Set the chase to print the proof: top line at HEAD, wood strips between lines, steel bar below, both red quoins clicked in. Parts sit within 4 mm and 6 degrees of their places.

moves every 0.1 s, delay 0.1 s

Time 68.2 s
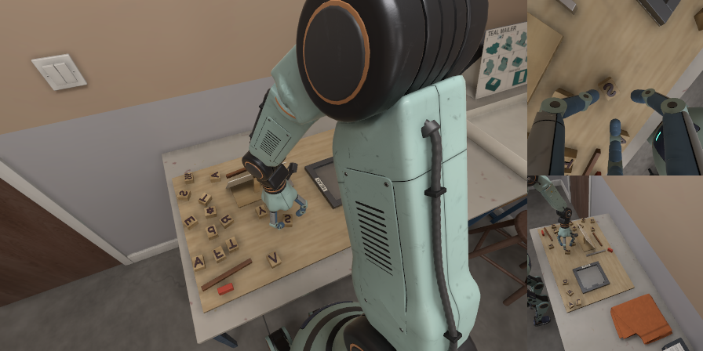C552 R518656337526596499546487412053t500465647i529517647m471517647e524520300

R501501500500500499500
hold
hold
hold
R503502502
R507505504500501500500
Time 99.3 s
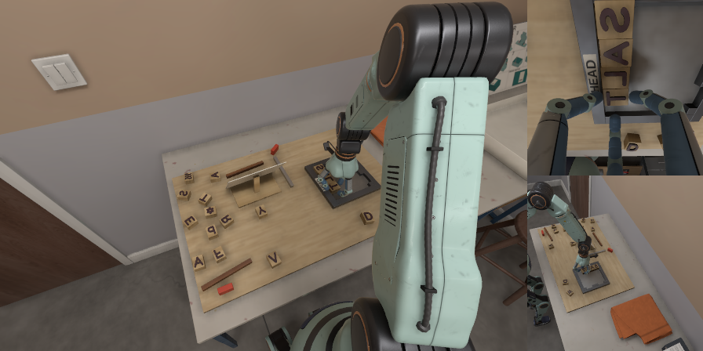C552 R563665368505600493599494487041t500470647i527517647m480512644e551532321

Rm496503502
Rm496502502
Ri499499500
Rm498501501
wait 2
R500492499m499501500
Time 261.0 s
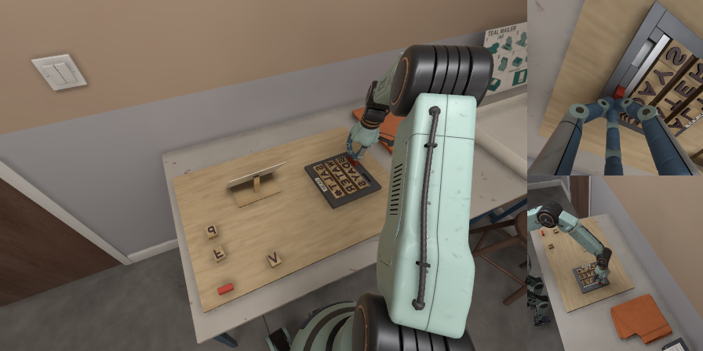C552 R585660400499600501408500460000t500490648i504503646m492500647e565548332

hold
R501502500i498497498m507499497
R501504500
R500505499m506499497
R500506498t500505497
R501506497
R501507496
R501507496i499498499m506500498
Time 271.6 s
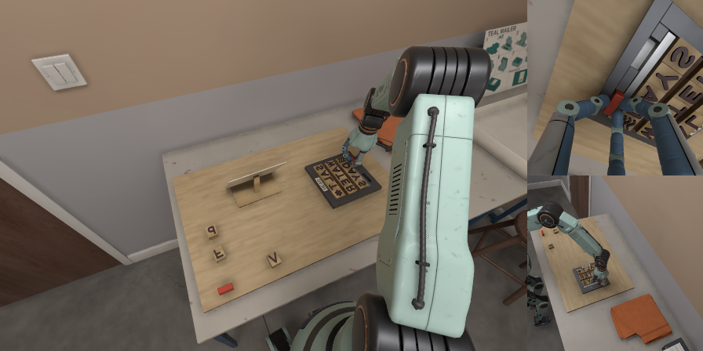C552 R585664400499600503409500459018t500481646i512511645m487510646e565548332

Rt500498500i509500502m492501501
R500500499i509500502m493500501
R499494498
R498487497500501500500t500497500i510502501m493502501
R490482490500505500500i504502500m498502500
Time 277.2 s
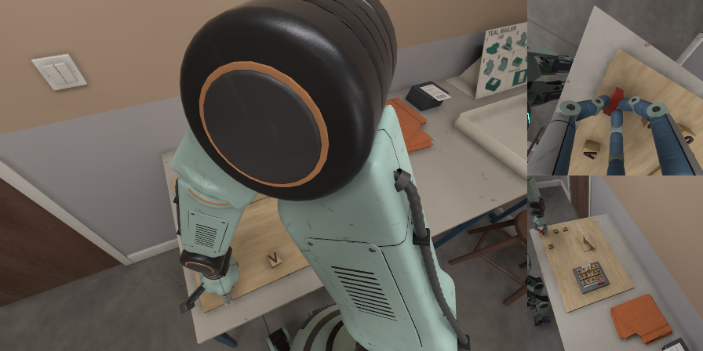C552 R476662291499600500463500593012t500483646i509508644m491508644e507519282

R536484529500486500500
R544488535500483499500
R548491538500481499500
R549494538501481499500
R550496539501480499500
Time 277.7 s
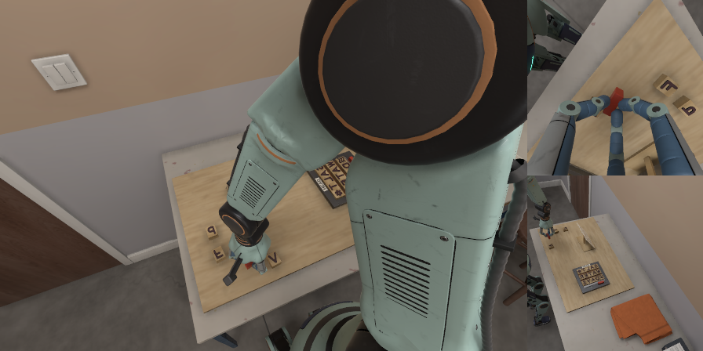C552 R496654306499600499440500580012t500483646i509508644m491508644e524512284

R550497539500480498500
R549497539500481498500
R549498540501481499500
R550499540501480499500
R550500539500481498500
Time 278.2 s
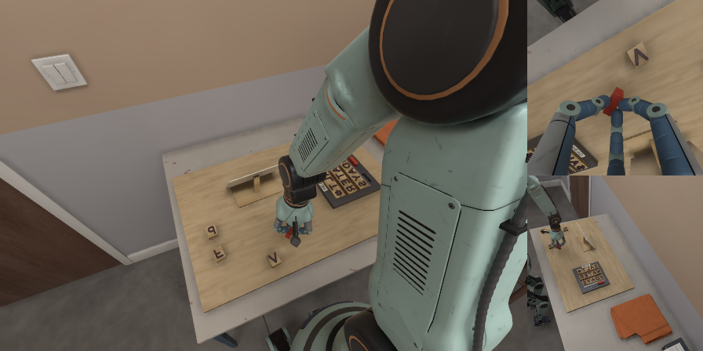C552 R523652327500600500415500553012t500483646i509508644m491508644e535512290

R550500540500481498500
R550500540500480498500
R550501539500480499500
R551502540500480499500
R550502540501481498500
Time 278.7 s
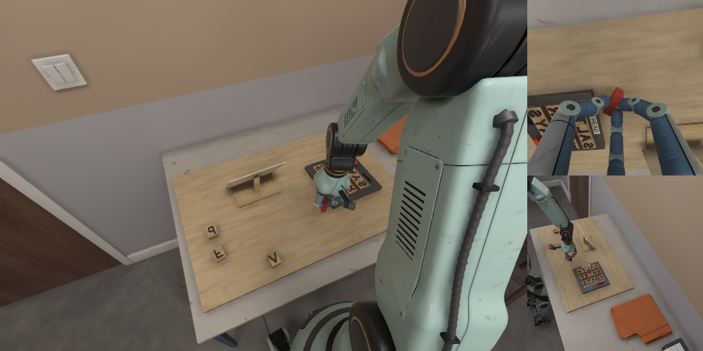C552 R550652348501600499402501520012t500483646i509508644m491508644e545517301

R550502540501481498500
R549503539500481499500
R548504539500481499500
R545505536500482499500
R539506531500485499500
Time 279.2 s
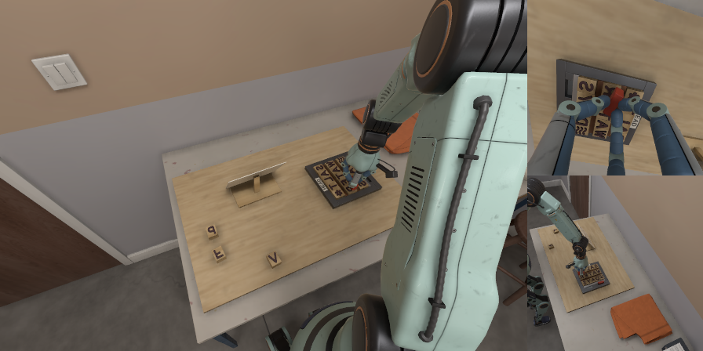C552 R577653369502600500401502484012t500483646i509508644m491508644e557526314

R531507525500488499500
R523508518500491499500
R514508511500494499500
R506508505
R501505502
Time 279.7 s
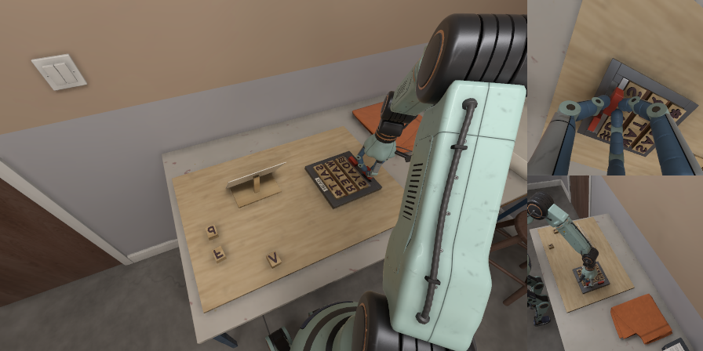C552 R592657381503600499407502464012t500483646i509508644m491508644e566536322

R500502501501500499500
hold
hold
hold
R501503499501498498500
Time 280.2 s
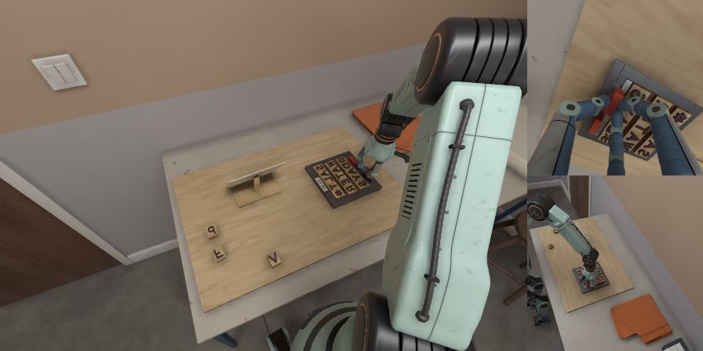C552 R592658382504600500407503463012t500483646i509508644m491508644e566536323

R501506499502497496500
R500507499502498497500
R500507500
R500506500
R500505500
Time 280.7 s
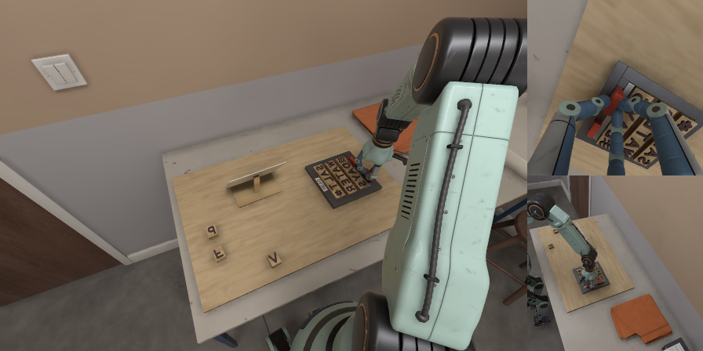C552 R593661381508600503408508461012t500483646i509508644m491508644e565537323

R500504500
R500504500
R500505500
R500505500
hold
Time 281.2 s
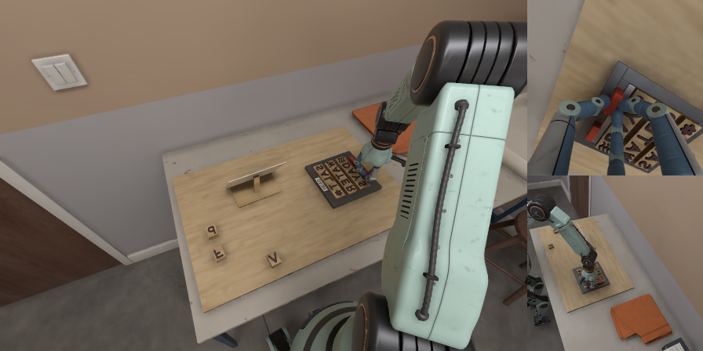C552 R593663382508600503408508461011t500483646i509508644m492508644e565538324

hold
R500504499t500513494i491491494m509491494
R500506499t500522488i481485485m519485485
R500508499t500532478i471479472m530479471
R500509499t500533477i471479470m530479469
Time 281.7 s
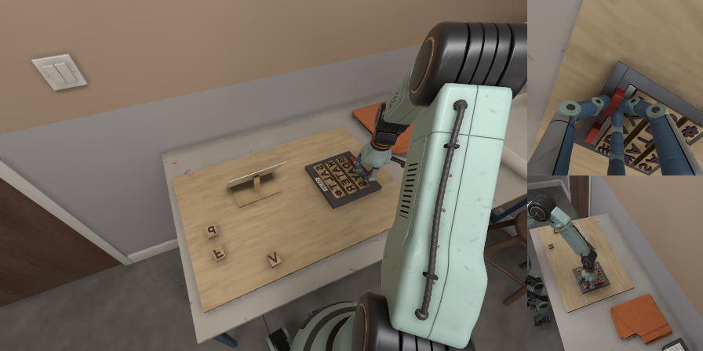C552 R593664382508600503408508461009t500484646i507508643m493508643e566538325

R500511498t500533477i471478470m529478469
R500512498m529477469
hold
hold
hold
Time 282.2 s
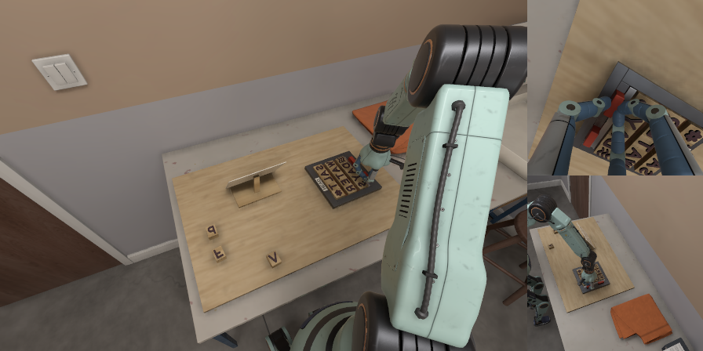C552 R593666382508600503408508461008t500486645i505509642m495509642e566539326

R500504500t500528483i476480477m525480476
R500501500500500500500t500522487i482483484m519483483
R500498500t500517492i487486490m513486490
R500497500t500515493i490488492m510488492
Rt500513494i492489494m508489494
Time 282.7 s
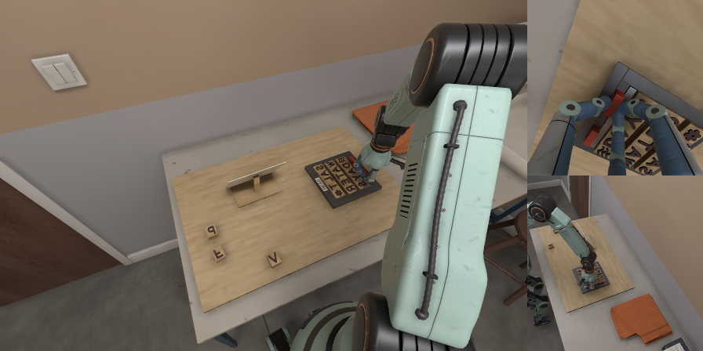C552 R593665381508600503408508461008t500485645i505509643m494509643e566538325

R500498500t500513494i494491495m506491495
Rt500512495i495492496m505492496
Rt500511495i496492496m504492496
Rt500508497i497495498m503495498
R500500500t500503498i499498499m501498499
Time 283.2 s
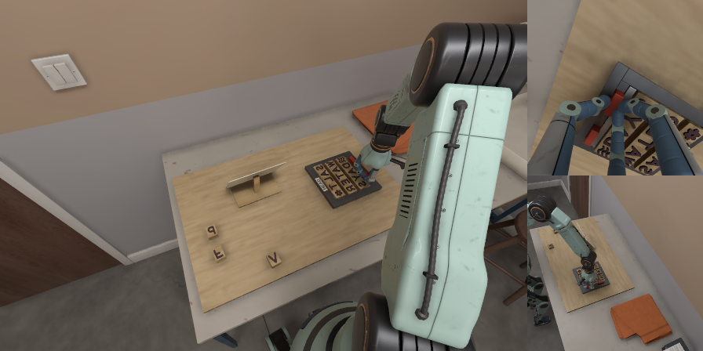C552 R593665381508600503408508461009t500484646i506509643m494509643e566538324

Rt500499500i501501500m499501500
R501500500t500497500i503502500m497502500
Rt500497500i503502500m497502500
Rm497501500
hold
hold
